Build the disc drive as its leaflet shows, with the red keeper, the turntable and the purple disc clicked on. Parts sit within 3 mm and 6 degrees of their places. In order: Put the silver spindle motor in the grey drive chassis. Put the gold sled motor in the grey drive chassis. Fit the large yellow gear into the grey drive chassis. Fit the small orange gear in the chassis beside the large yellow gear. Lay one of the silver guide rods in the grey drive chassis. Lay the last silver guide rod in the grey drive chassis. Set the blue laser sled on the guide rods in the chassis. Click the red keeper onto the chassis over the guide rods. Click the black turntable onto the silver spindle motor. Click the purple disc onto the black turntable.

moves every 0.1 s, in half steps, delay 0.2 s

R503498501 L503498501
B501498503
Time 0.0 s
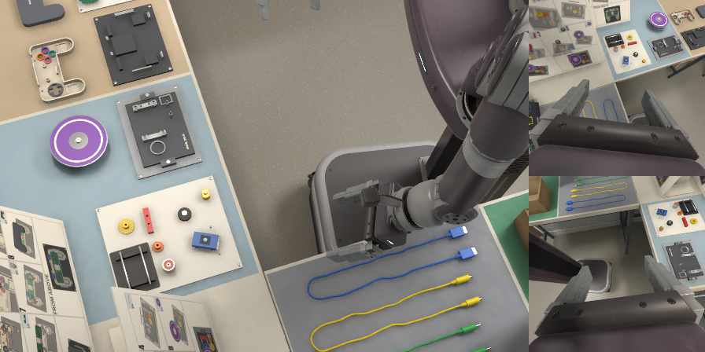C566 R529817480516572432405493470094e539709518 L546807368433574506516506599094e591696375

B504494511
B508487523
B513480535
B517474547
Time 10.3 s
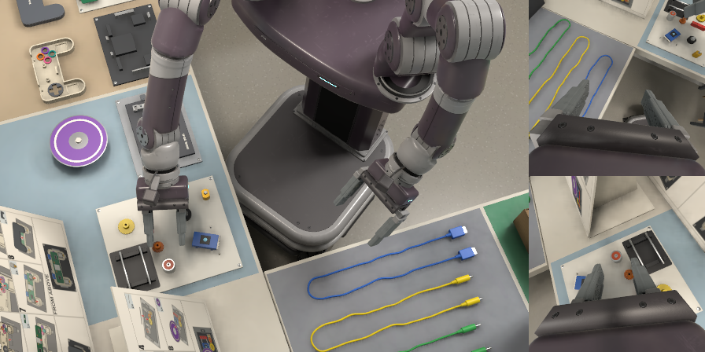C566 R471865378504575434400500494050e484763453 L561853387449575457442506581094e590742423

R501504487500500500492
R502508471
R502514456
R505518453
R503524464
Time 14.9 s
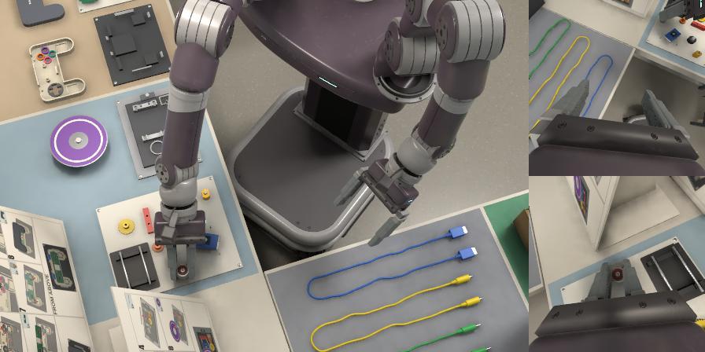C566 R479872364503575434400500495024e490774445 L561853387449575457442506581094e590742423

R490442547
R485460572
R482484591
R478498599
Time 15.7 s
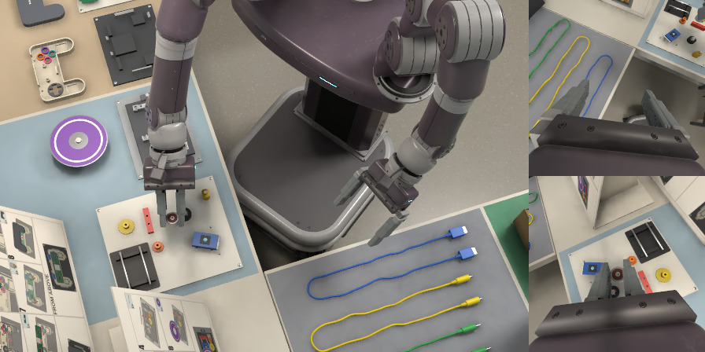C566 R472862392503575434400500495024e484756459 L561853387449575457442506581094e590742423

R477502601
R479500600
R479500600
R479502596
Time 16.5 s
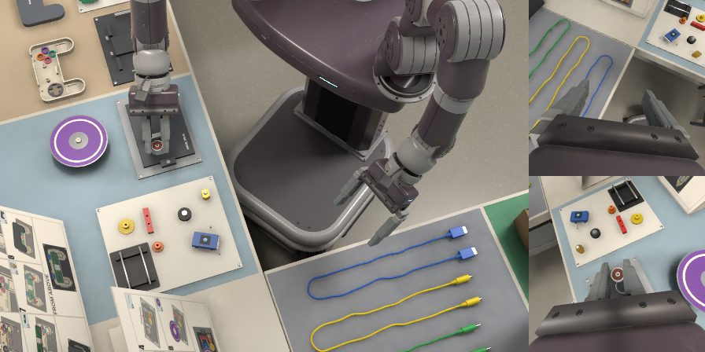C566 R463863430503575434400500495024e470751477 L561853387449574457442506581094e590742423

R500524506
R500512504
hold
hold
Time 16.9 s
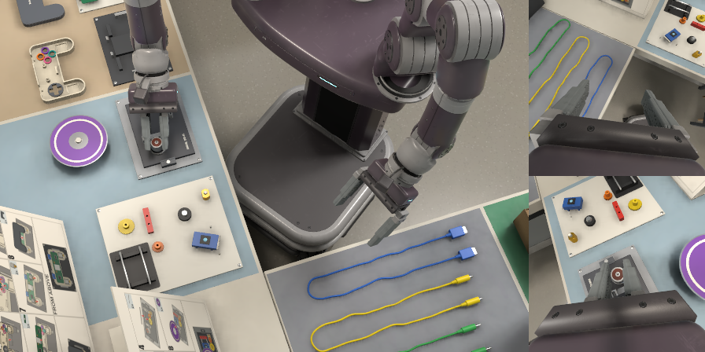C566 R463869432504576435400500495024e466756476 L561853387449575457442506581094e590742423

hold
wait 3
R503504501
R504510499500498500500
R502512499
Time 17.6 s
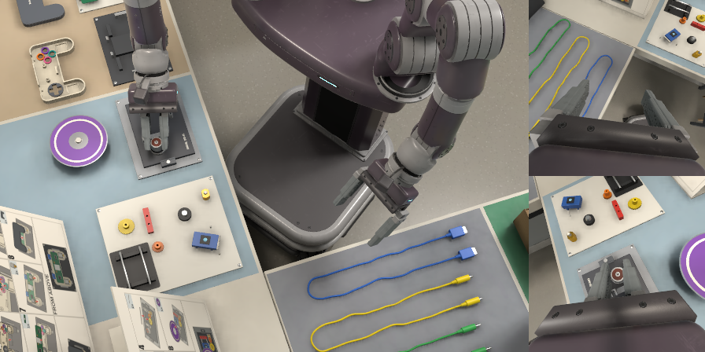C566 R463869432504576435400500495024e466757475 L561853387449575457442506581094e590742423

R501510502
R501504502
hold
hold
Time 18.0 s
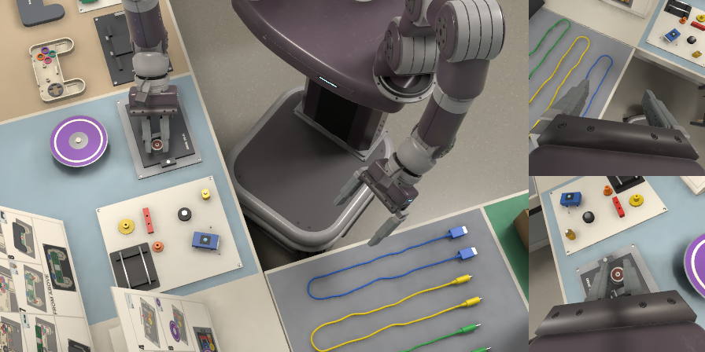C566 R463871432504576435400500494024e465759474 L561853387449575457442506581094e590742423

R501500502500500500510
R501500502500500500508
hold
hold
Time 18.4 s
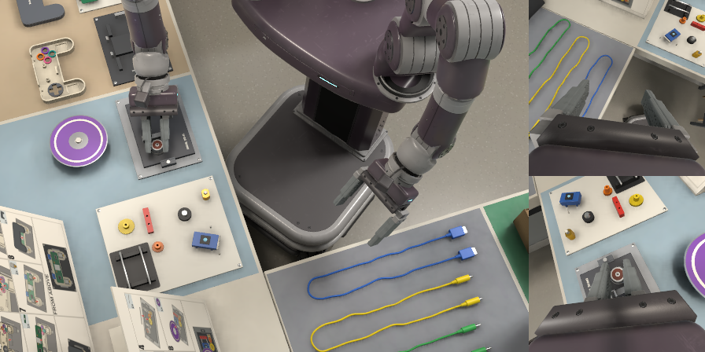C566 R463872432504576435400500494032e465759474 L561853387449575457442506581094e590742423

R501490502
R503474501
R506458498498496501500
R514450492500488500500
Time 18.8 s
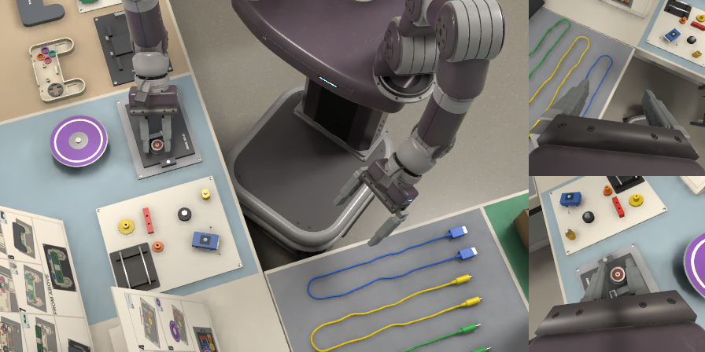C566 R463870432504576435400500494032e466757475 L561853387449575457442506581094e590742423

R521458483500478500500
R531476475500470500500
R536492471500466500500
R537496468500464500500
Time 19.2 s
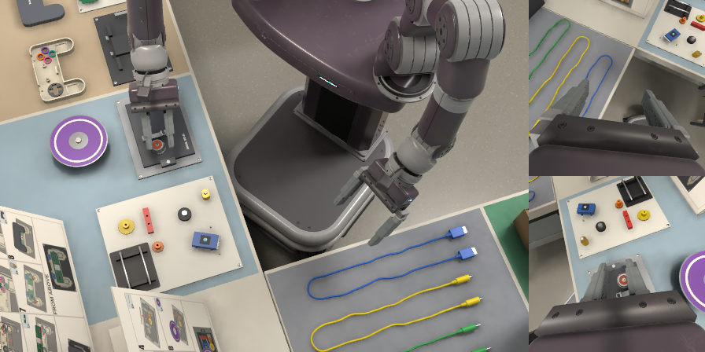C566 R467862428513575436402500480032e471750477 L561853387449574457442506581094e590742423

R538498470500464500500
R536498471500464500500
R536498471500464500500
R537498473499464498500
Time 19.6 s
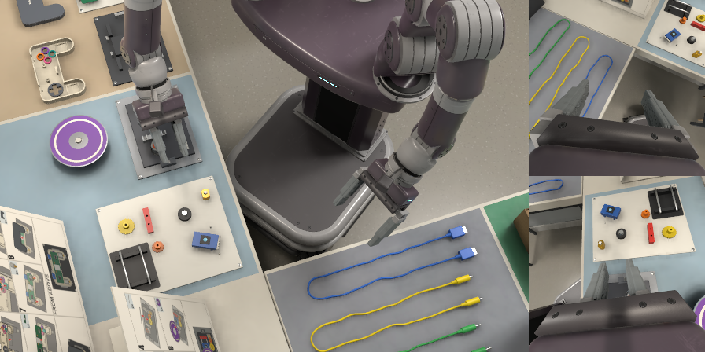C566 R475861421528576441410499456032e472752472 L561853387449575457442506581094e590742423

R535500474499464498500
R532504477500468500500
R523508482500476500500
R512512493
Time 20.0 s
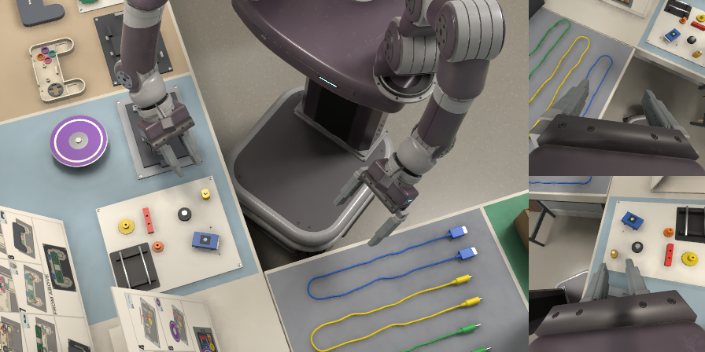C566 R482862415542576450424500435032e474755467 L561853387449575457442506581094e590742423

R504512499
R501506502498500501500
hold
R501498502
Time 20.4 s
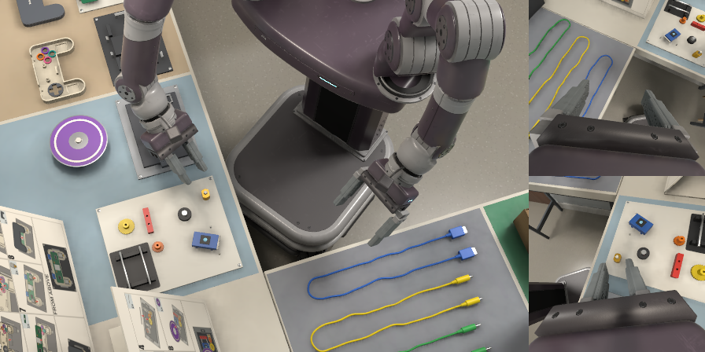C566 R483865414545576452428500431032e473757465 L561853387449575457442506581094e590742423

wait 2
R501486502
R501474502
R501466504
R501466504
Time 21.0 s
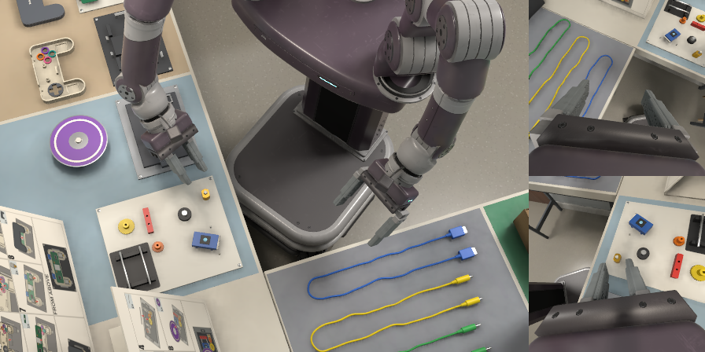C566 R483863414545576452427499431032e474755466 L561853387449575457442506581094e590742423

R499474503
R498482501
hold
R501496502
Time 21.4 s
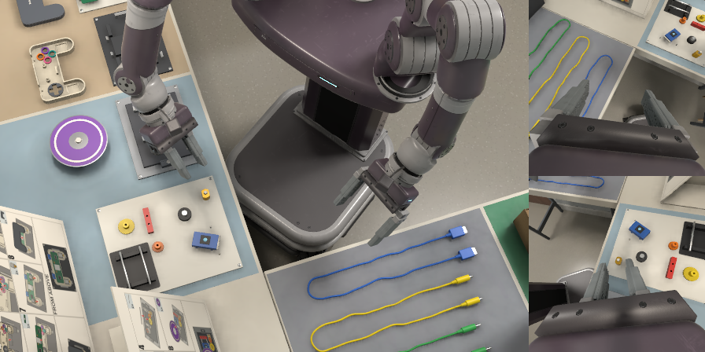C566 R483857414545576452427499431032e476752468 L561853387449575457442506581094e590742423

hold
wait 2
R496498500 B498501500
R490498497 B496503500
R484498498 B493505500
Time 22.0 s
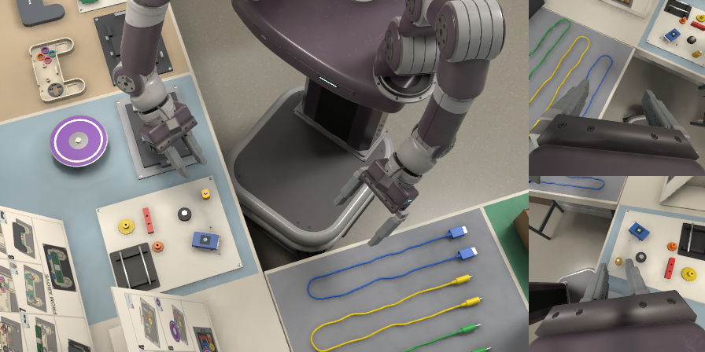C566 R483856414545576452428499431032e476751469 L561853387449575457442506581094e591742423

R481498496 B491506500
R478498493 B489507500
R476498492500500500500 B488508500
R476500494 B488508500
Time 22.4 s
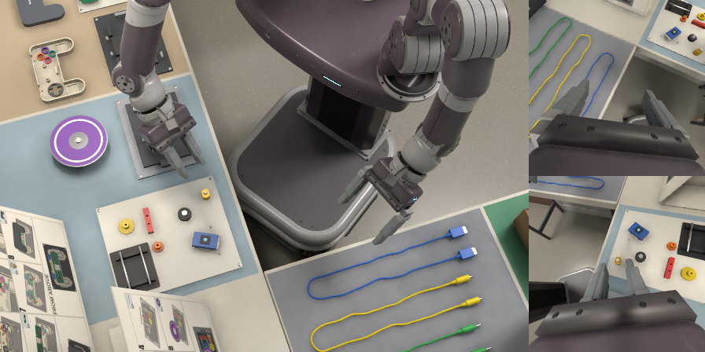C566 R483856414545575452428499431032e478753470 L564853388449575457442506581094e595742425

R479498495 B490506500
R483498496 B493505500
R489500498 B496503500
R494500500
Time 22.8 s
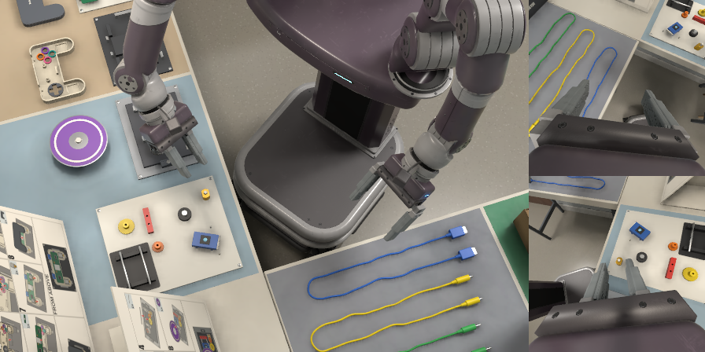C566 R484856414545575452428500431032e481754471 L570853390449574457442506581094e599742426

hold
hold
hold
hold
